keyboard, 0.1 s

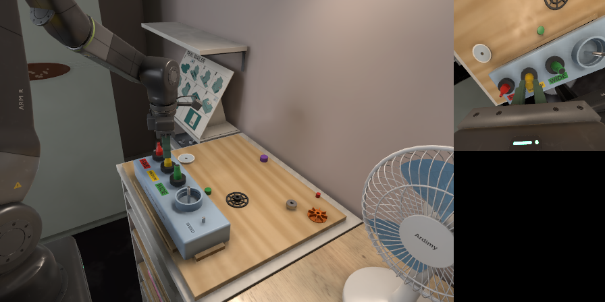R -150 438 702, 0 100 0, 20 0 -98, 16. Base. Camera 1464, 2 52 85, 100 -5 0

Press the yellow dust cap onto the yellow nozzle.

> f3 x16
